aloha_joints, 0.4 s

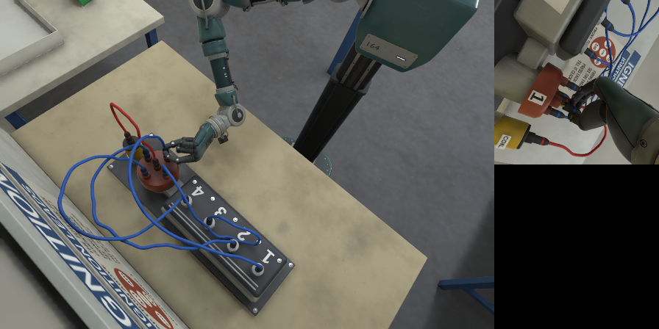R joints 41 65 -94 100 -53 -76 49, 526 -396 165, 57 -82 -3, 82 57 11, 10, tips 16 33 125, 24 57 125, 7 58 125, -10 43 56, -22 42 51. Torso joints 820. Base. Camera 806 -97 930, -42 -10 -90, -45 88 12
[0.708, 1.127, -1.633, 1.748, -0.925, -1.321, 0.858, 0.11, 0.016, 0.033, 0.125, 0.024, 0.057, 0.125, 0.007, 0.058, 0.125, -0.010, 0.043, 0.056, -0.022, 0.042, 0.051, 0.820, 0.000, 0.000, 0.000]

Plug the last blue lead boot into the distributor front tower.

[0.682, 1.102, -1.630, 1.701, -0.947, -1.329, 0.933, 0.00, 0.021, 0.069, 0.108, 0.020, 0.040, 0.117, 0.005, 0.042, 0.116, -0.010, 0.043, 0.056, -0.022, 0.042, 0.051, 0.820, 0.000, 0.000, 0.000]
